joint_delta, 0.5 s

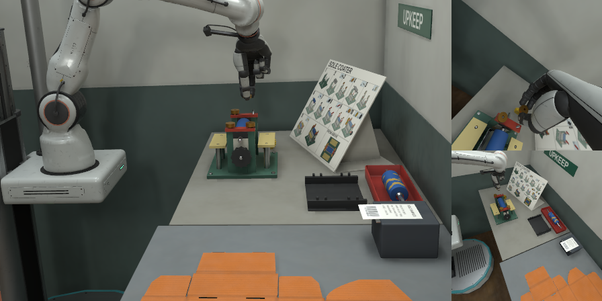R joints -4 16 90 14 86 -121, 588 170 205, 2 0 -100, 4 100 0, 17, tips 21 47 176, 34 84 178, 9 85 178, -14 61 79, -31 60 72. Torso joints 441. Base. Camera 669 -1569 532, -9 96 -28, 100 8 -5

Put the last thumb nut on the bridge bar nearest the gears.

R528584407427630350485t501514496i499494498m500492496r500500500l501499501 B500500500
